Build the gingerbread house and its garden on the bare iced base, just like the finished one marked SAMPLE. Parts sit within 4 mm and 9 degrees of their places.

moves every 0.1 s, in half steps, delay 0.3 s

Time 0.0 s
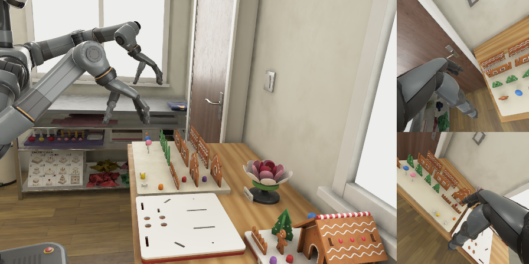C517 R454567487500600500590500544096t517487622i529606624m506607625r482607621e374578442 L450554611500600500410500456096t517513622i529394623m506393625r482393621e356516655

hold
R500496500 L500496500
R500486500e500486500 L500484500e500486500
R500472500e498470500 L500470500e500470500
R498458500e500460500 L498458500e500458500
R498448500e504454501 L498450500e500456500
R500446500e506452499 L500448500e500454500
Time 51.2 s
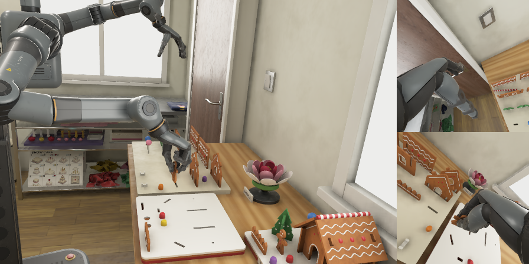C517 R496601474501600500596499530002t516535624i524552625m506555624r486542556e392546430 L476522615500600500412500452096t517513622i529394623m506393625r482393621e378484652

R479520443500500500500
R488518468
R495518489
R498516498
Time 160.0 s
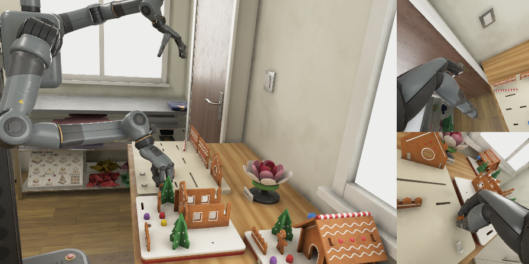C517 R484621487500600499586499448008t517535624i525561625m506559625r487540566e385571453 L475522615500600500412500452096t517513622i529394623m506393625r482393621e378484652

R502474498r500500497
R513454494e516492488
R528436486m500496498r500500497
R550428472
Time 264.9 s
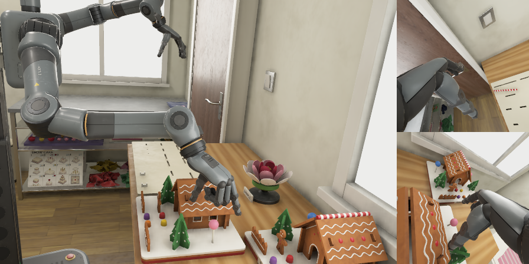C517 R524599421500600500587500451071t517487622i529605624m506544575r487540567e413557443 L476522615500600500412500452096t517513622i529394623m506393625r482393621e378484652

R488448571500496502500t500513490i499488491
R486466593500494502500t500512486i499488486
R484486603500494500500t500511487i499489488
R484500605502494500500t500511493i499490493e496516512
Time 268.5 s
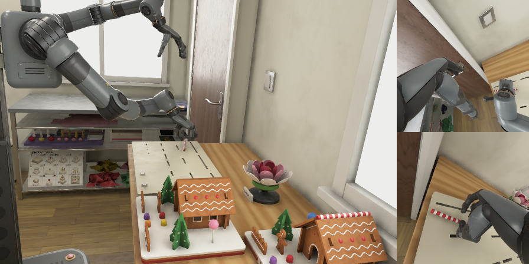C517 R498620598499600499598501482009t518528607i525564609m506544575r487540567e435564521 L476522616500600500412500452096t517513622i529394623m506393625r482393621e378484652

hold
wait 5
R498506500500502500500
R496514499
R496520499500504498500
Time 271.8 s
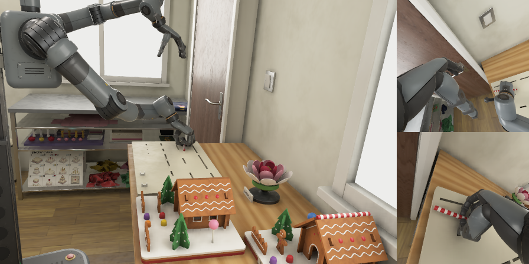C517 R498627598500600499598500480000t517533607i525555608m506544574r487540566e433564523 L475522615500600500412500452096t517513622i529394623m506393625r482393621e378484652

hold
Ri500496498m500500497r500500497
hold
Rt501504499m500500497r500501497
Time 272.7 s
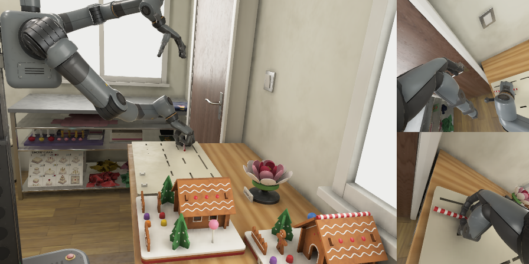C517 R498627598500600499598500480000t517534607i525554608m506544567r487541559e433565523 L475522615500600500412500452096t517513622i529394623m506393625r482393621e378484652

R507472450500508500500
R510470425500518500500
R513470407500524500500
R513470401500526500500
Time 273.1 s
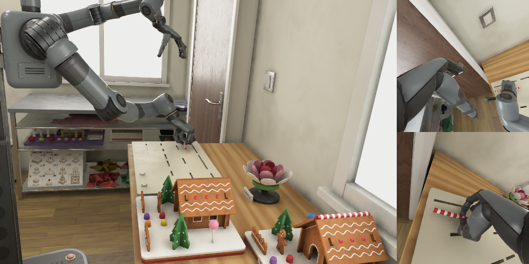C517 R498623594500600499597500478000t517534607i525554609m506545565r487542558e433565520 L476522616500600500412500452096t517513622i529394623m506393625r482393621e378484652

R513472401500528500500e498512439
R514474399500530500500e498508441
R514474399500530502500
R514474399498528502500
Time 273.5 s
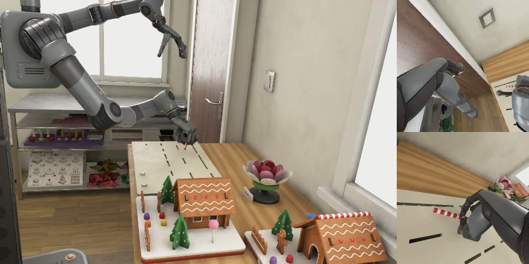C517 R501617576500600500593500463000t517534607i525554609m506545565r487542558e432570507 L476522615500600500412500452096t517513622i529394623m506393625r482393621e378484652

R514474399498528500500
R514476399500530500500
R516476399500530500500e494500455
R516476399498528500500e496496455
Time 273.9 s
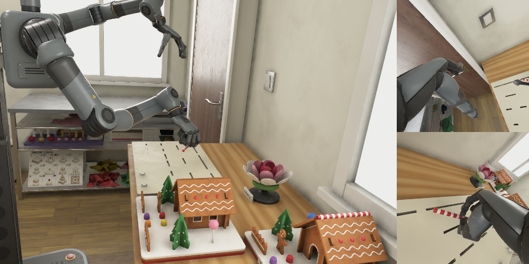C517 R504610551500600500581500442000t517534607i525554609m506545565r487542558e431572494 L476522615500600500412500452096t517513622i529394623m506393625r482393621e378484652

R514476399498528502500e493496461
R514476399500530502500e493496463
R514478399500530500500
R511478401498528500500
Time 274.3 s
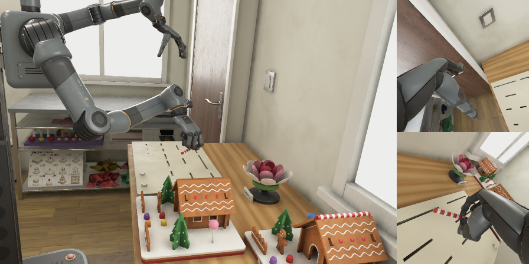C517 R507605529500600500566500425000t517534607i525554609m506545565r487542558e429572484 L476522615500600500412500452096t517513622i529394623m506393625r482393621e378484652

R512478399498528502500
R514478399500528502500
R514480399500528500500
R514480399498528500500e502486468
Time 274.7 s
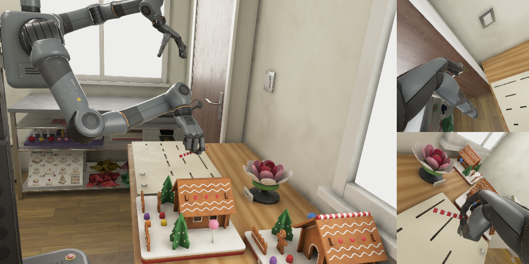C517 R509601509499600500551501414000t517534607i525554609m506545565r487542558e427571476 L476522615500600500412500452096t517513622i529394623m506393625r482393621e378484652

R514480397498528500500e506482469
R514480399498530500500e505484474
R514484399500530500500e509484479
R514484397500528500500e511482479
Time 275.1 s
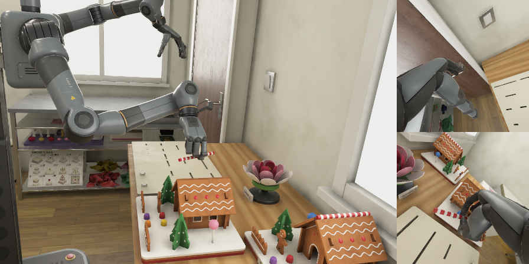C517 R512595484499600500529501404000t517534607i525554609m506545565r487542558e426569470 L476522616500600500412500452096t517513622i529394623m506393625r482393621e378484652

R514488399498526500500e511480479
R512494409498522500500
R510500423500516500500
R507506446500510500500
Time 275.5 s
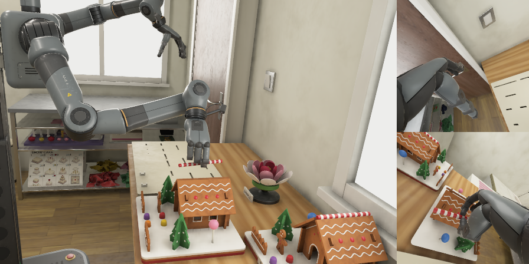C517 R514592462499600501507501400000t517534607i525554609m506545565r487542558e428566465 L476522615500600500412500452096t517513622i529394623m506393625r482393621e378484652

R504512470498506500500
R502508488
hold
hold
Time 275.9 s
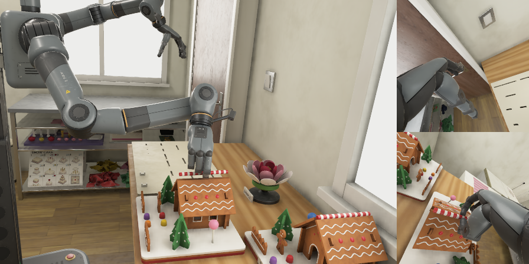C517 R516593447498600501496501400000t517534607i525554609m506545565r487542558e429562461 L476522615500600500412500452096t517513622i529394623m506393625r482393621e378484652

hold
hold
R500502502500502500500
R498504502498506500500
R498504502498506500500
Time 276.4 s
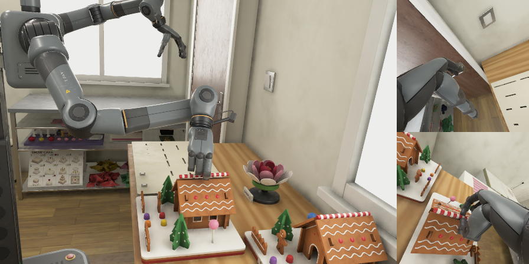C517 R516593446499600500495500400000t517534607i525554609m506545565r487542558e429562461 L475522615500600500412500452096t517513622i529394623m506393625r482393621e378484652

R498506502
R500506500
R500504500
R500500500
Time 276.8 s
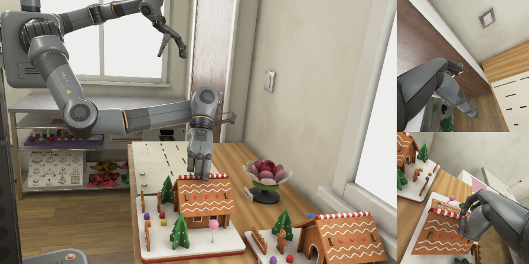C517 R516594446499600500492500400000t517534607i525554609m506545565r487542558e430562462 L476522615500600500412500452096t517513622i529394623m506393625r482393621e378484652

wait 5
Ri500498499
Rt501501500i500499500
Rt500499500i500501500
Ri500501500
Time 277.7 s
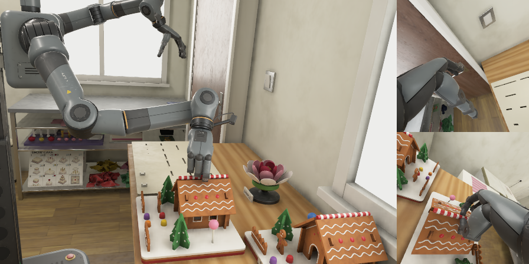C517 R516595446499600500492500400000t517534607i525554608m506545565r487542558e430563462 L475522615500600500412500452096t517513622i529394623m506393625r482393621e378484652

Rt500498500i500502500
Rt500498500i500503500
Rt500495500i500506500m500500501
Rt500497500i501508500m500499505r500499504
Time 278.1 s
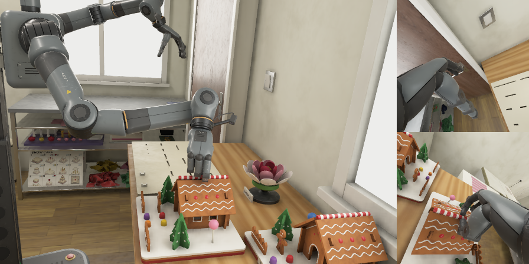C517 R516595446499600500492500400001t517533608i525555609m506545565r487542558e430563462 L475522615500600500412500452096t517513622i529394623m506393625r482393621e378484652

Ri500505500m500499507r500498506
Rm500499507r500498506
Rm500500505r500499505
Rr500500503
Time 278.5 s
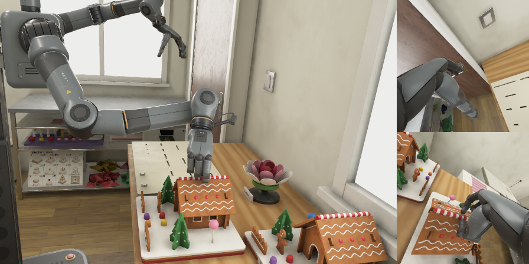C517 R516595446499600500492500400007t517529607i525562609m506544568r487541560e430563462 L476522615500600500412500452096t517513622i529394623m506393625r482393621e378484652

hold
Rm500500501
hold
hold
R498492500
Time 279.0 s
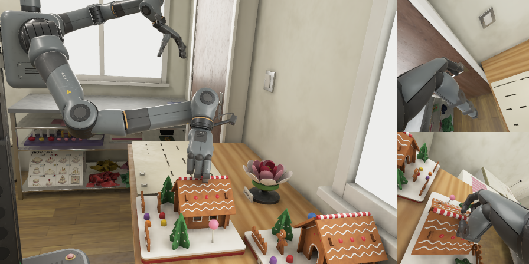C517 R516595446499600500492500400008t517529607i525563609m506544575r487540566e430563462 L476522615500600500412500452096t517513622i529394623m506393625r482393621e378484652

R498480502
R498468500500490502500
R496458497500478502500
R495454495502470500500
R493458493502466500500
R489462488500466500500
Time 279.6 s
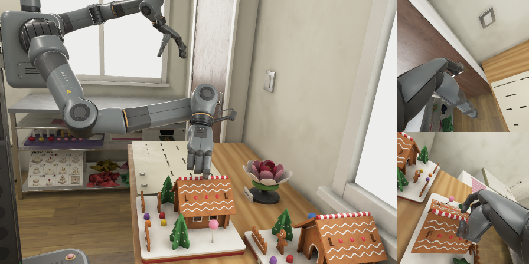C517 R516591446498600500495499400008t517529607i525563609m506544575r487540566e430562461 L476522615500600500412500452096t517513622i529394623m506393625r482393621e378484652

R486464486500466500500
R482468483502466500500
R479472479502466500500
R477476477500466500500e455490462
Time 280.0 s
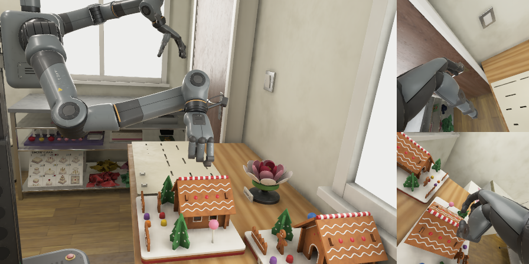C517 R514582445498600500519500402008t517529607i525563609m506544575r487540566e425561454 L475522615500600500412500452096t517513622i529394623m506393625r482393621e378484652

R475478476500466500500e450490463
R473482474500466498500e450494469
R471488472502466500500e447496473
R471492472502466500500
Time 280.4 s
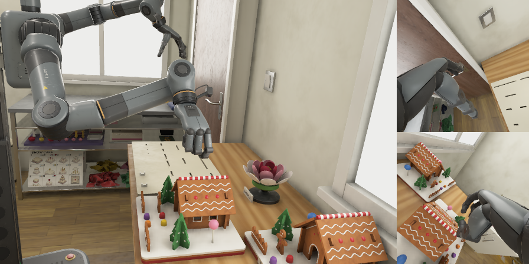C517 R510575440498600500544500410008t517529607i525563609m506544575r487540566e416559447 L476522615500600500412500452096t517513622i529394623m506393625r482393621e378484652

R471492472500466500500
R471496472500466500500
R469498472500466500500
R469498472500466500500
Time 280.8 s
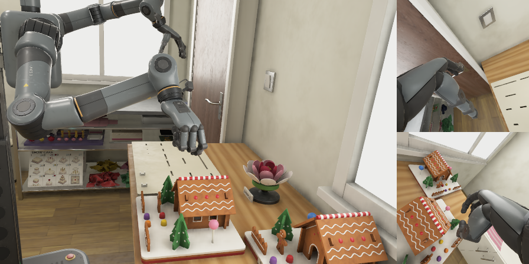C517 R504572434499600500566501425008t517529607i525563609m506544575r487540566e405558441 L476522615500600500412500452096t517513622i529394623m506393625r482393621e378484652

R469498472502466500500
R472498470502466500500
R472500470500466498500
R471502472500466498500
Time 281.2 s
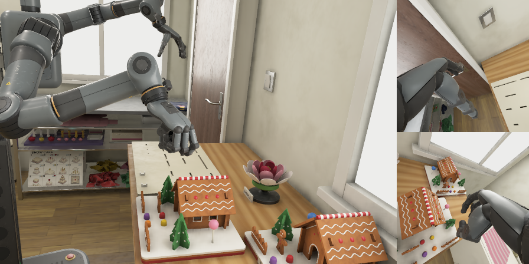C517 R498571429499600499582501442008t517529607i525563609m506544575r487540566e393557438 L476522615500600500412500452096t517513622i529394623m506393625r482393621e378484652

R469504472500466500500
R475510476500474500500
R484514484500484500500
R491510491500492500500
